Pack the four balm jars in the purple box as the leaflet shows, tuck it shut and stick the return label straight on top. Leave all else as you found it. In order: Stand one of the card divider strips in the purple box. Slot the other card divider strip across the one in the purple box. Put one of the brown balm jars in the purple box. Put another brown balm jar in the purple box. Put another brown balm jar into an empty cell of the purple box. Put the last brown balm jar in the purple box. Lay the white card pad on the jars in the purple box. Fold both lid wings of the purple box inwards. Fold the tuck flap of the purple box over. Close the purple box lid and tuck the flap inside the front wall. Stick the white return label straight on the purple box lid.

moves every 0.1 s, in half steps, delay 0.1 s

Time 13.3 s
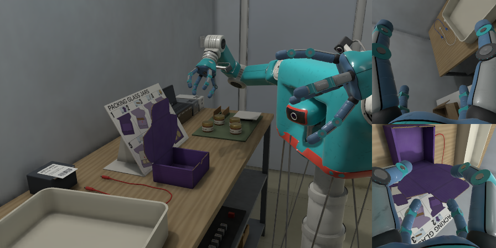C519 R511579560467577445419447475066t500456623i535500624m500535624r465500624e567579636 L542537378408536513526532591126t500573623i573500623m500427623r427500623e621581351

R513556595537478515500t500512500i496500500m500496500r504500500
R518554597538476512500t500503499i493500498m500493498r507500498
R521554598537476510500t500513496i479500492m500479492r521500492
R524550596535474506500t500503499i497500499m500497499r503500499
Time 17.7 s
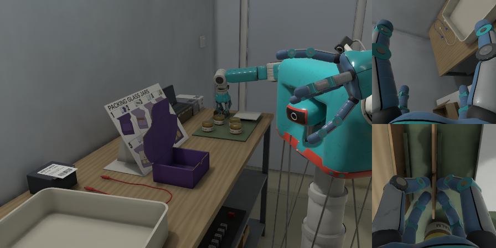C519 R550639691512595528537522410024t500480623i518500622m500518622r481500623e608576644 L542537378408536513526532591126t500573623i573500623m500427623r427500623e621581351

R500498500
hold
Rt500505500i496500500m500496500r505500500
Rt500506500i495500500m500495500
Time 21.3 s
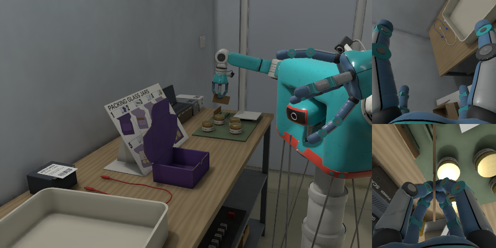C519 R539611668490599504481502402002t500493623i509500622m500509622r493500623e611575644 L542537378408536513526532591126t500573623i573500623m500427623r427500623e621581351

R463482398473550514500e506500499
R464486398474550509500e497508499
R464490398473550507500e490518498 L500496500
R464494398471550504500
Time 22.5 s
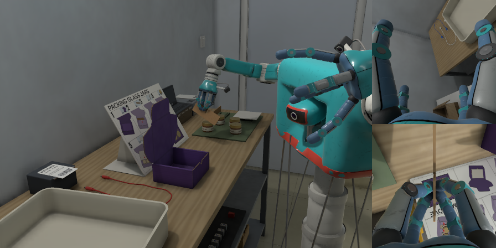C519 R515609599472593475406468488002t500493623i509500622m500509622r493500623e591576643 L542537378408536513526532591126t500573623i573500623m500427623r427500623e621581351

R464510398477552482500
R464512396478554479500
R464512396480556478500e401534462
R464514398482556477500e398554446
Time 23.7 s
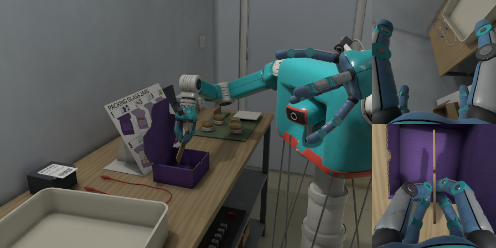C519 R493620535487595472459520589002t500493623i508500622m500508622r493500623e537594605 L541537377408536513526532591126t500573623i573500623m500427623r427500623e621581351

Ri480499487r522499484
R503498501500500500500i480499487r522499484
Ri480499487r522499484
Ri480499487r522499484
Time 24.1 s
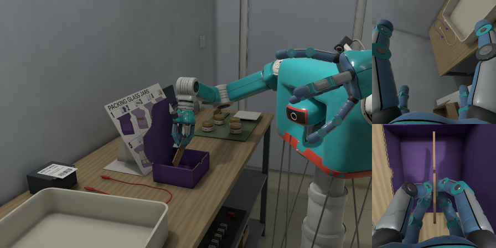C519 R492621533487595472464522591002t500493623i508500622m500508622r493500623e537594604 L542537378408536513526532591126t500573623i573500623m500427623r427500623e621581351

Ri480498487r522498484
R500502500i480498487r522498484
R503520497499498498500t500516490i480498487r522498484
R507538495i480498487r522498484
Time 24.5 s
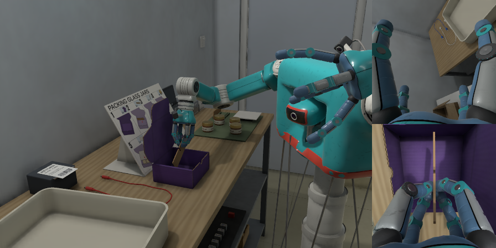C519 R492622532487595472464522591002t500493623i508500622m500508622r493500623e537595604 L542537378408536513526532591126t500573623i573500623m500427623r427500623e621581351

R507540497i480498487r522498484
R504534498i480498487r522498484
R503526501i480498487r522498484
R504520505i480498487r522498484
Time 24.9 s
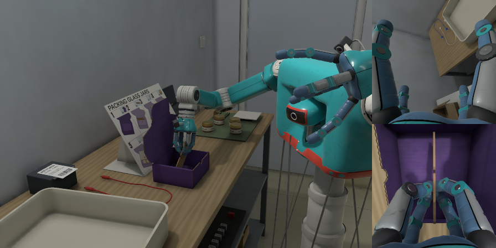C519 R493630532488595472463522590002t500493623i508500622m500508622r493500623e539599604 L542537378408536513526532591126t500573623i573500623m500427623r427500623e621581351

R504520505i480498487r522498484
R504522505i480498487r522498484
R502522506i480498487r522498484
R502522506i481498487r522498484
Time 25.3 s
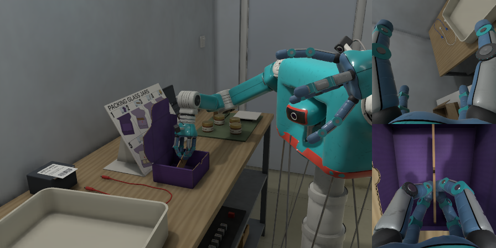C519 R494635533488595471463522590002t500493623i508500622m500508622r493500623e542601605 L542537378408536513526532591126t500573623i573500623m500427623r427500623e621581351

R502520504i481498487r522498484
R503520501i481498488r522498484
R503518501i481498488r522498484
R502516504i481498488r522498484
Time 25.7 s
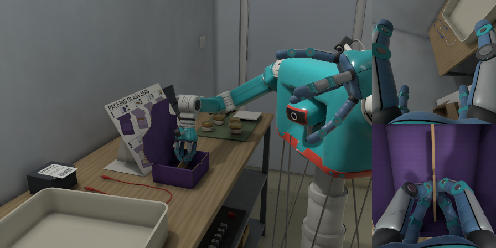C519 R494639533488595471463523590002t500493623i508500622m500508623r493500623e543603605 L542537378408536513526532591126t500573623i573500623m500427623r427500623e621581351

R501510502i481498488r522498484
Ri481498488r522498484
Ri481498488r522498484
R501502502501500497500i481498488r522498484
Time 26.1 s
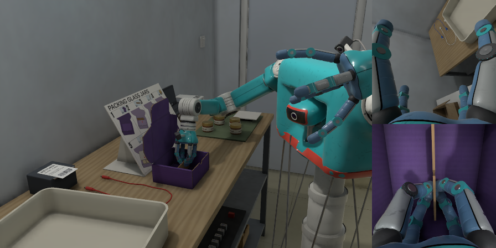C519 R494641534488595471463523590002t500494623i508500622m500508623r493500623e544604605 L542537378408536513526532591126t500573623i573500623m500427623r427500623e621581351

Ri481497488r522498484
Ri481497488r522497484
Rt500511493i486498492m500486492r516498489
Rt500503498i496499498m500496498r505499497
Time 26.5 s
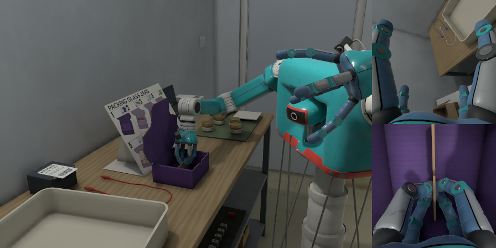C519 R494641534489595471463523590002t500493623i508500622m500509623r493500623e544603605 L542537378408536513526532591126t500573623i573500623m500427623r427500623e621581351

Rt500499500i501500500m500501500r499500500
Rt500498500i502500500m500502500r498500500
Rt500497500i503500500m500503500r497500500
Rt500495500i505500500m500505500r495500500
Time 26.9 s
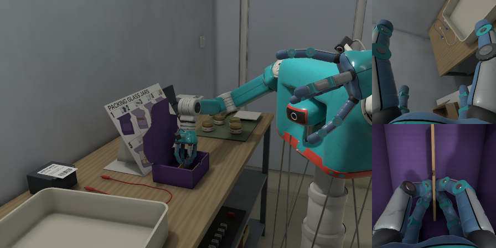C519 R494641534489595472463523590006t500490623i510500622m500510623r491500623e543603605 L542537377408536513526532591126t500573623i573500623m500427623r427500623e621581351

Rt500493499i508500500m500508500r493500499
Rt500494500i507500501m500508500r493500500
Rt500497500i502500501m500507500r496500500
Rm500503501
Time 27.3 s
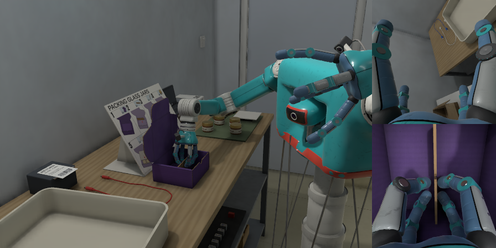C519 R494642534489595472463523590021t500484623i517500623m500518623r484500623e544604605 L542537378408536513526532591126t500573623i573500623m500427623r427500623e621581351

Rm500500501
Rm500498500r501500500
Rt500501500m500497500
Rm500497500
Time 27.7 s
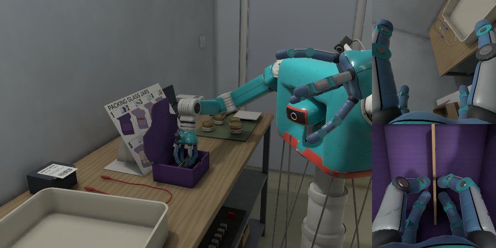C519 R494641534489595472463523590021t500484623i516500623m500518623r484500623e544604605 L542537378408536513526532591126t500573623i573500623m500427623r427500623e621581351

hold
hold
hold
hold
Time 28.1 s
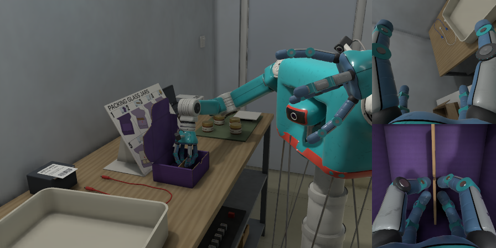C519 R494641534489595472463523590018t500485623i516500623m500516623r485500623e544604605 L542537378408536513526532591126t500573623i573500623m500427623r427500623e621581351

hold
hold
hold
R502494499t500499500i501500500m500501500r499500500
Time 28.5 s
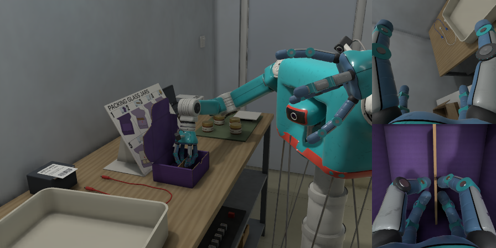C519 R494641534489595472463523590018t500485623i516500623m500516623r485500623e544604605 L542537378408536513526532591126t500573623i573500623m500427623r427500623e621581351

R502476499t500491500i509500500m500509500r491500500
R500454500t500486500i514500500m500514500r486500500
R500440500
R505432502500498500500
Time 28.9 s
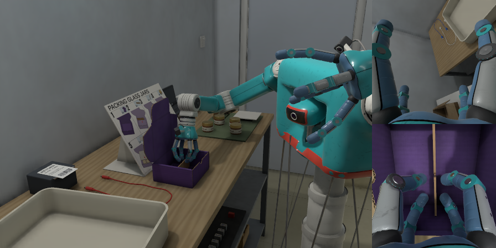C519 R494633534489595472463523590040t500473623i526500623m500526623r474500623e541600605 L542537378408536513526532591126t500573623i573500623m500427623r427500623e621581351

R518420512501486502500
R533412527502470506500
R550422550503456507500
R559438570505444507500
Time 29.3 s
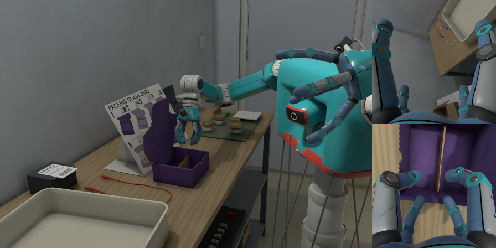C519 R501616540491595471445519581046t500471623i530500623m500529623r471500623e541592612 L542537377408536513526532591126t500573623i573500623m500427623r427500623e621581351

R556456589505440507500
R547472599506440508500
R540484607506442508500
R534494609507442506500
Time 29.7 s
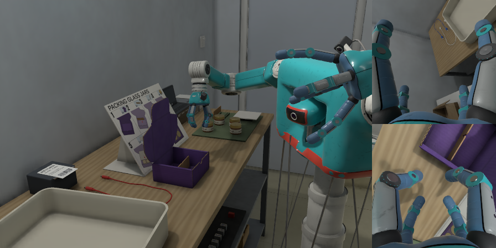C519 R512609561498596473414512549046t500471623i530500623m500530623r471500623e555583628 L542537378408536513526532591126t500573623i573500623m500427623r427500623e621581351

R529502612507442506500
R525506613507442506500
R522510612509444505500
R522512612509444505500
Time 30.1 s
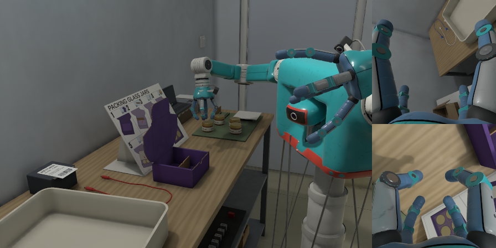C519 R518611586505598479401507509046t500471623i530500623m500530623r471500623e572575639 L542537378408536513526532591126t500573623i573500623m500427623r427500623e621581351

R521512613508442503500
R519512614508442503500e554464518
R519512614508444503500e548462514
R518512612508444503500
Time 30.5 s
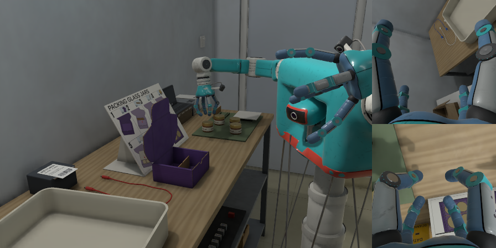C519 R522614611511599487406506467046t500471623i530500623m500530623r471500623e584567643 L542537378408536513526532591126t500573623i573500623m500427623r427500623e621581351

R520512611509442500500
R519510614509442500500
R520508611509442500500
R522506612510442498500
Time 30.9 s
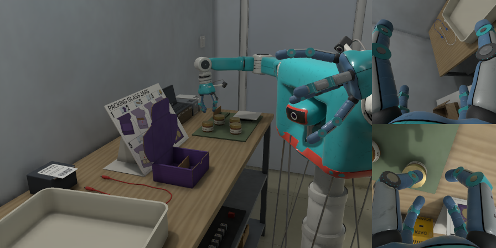C519 R526617636514599498428508431046t500471623i530500623m500530623r471500623e591566645 L542537378408536513526532591126t500573623i573500623m500427623r427500623e621581351

R522504612509440496500
R521502613509440496500
R522500612509440496500
R524498612508440494500
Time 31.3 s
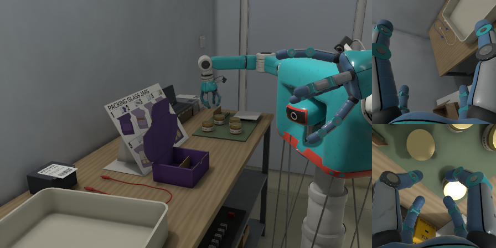C519 R531617662515598510465515407046t500471623i530500623m500530623r471500623e595564645 L542537378408536513526532591126t500573623i573500623m500427623r427500623e621581351

R526494611508440492500
R528492610508440492500
R527488608509440490500
R527486602509442490500
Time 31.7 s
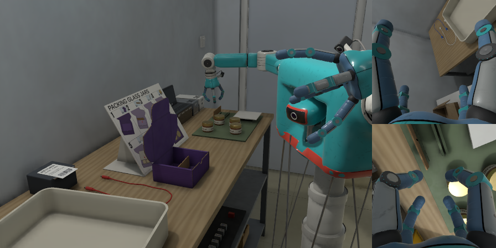C519 R537616686515597521510520403046t500471623i530500623m500530623r471500623e595562645 L542537378408536513526532591126t500573623i573500623m500427623r427500623e621581351

R522486582508452492500
R519490559506464493500
R509494531503480497500
R501496508
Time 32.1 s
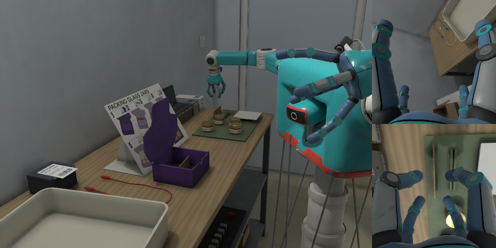C519 R541614700513595528537522410046t500471623i530500623m500530623r471500623e595560645 L542537378408536513526532591126t500573623i573500623m500427623r427500623e621581351

hold
hold
hold
hold
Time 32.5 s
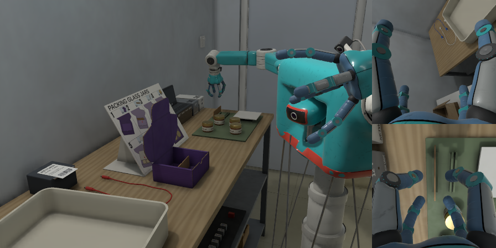C519 R541614700513595528537522410046t500471623i530500623m500530623r471500623e595560645 L542537378408536513526532591126t500573623i573500623m500427623r427500623e621581351

hold
R500502500t500501500i499500500m500499500r501500500
R498522494t500505500i495500500m500494500r505500500
R495544489
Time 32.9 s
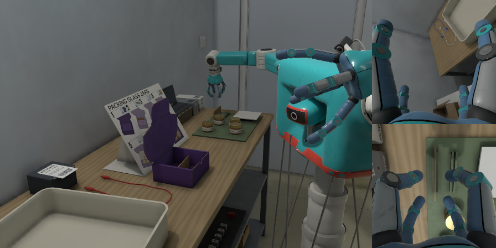C519 R541616699512595528537522410043t500472623i529500623m500528623r472500623e595561645 L542537378408536513526532591126t500573623i573500623m500427623r427500623e621581351

R496558486t500505500i495500500m500494500r505500500e498520501
R494562485t500505500i495500500m500495500r505500500e497524499
R494554487t500502499i498500499m500497499r502500499
R497544493t500507498i490500497m500490496r510500497
